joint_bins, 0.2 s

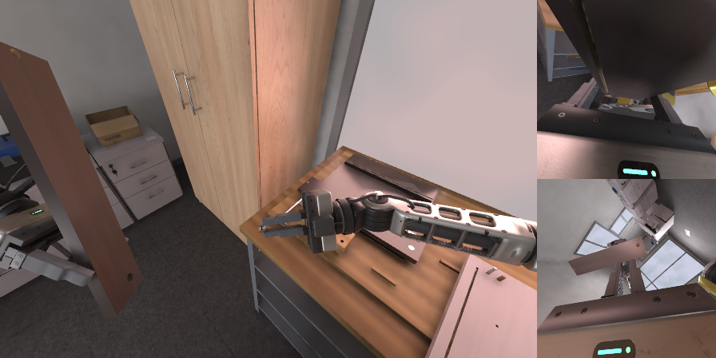R joints 48 57 -76 112 -22 34 -156, 360 -33 208, 0 99 -10, -59 -8 -81, 12. L joints 83 83 -96 109 144 -75 -58, 315 240 229, -24 -80 -54, -86 -8 50, 87. Torso joints 480. Base. Camera 124 -8 541, 75 -8 -66, -10 -99 0

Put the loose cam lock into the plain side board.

128 128 128 128 128 128 128 0 128 128 128 128 128 128 128 154 128 128 128 110
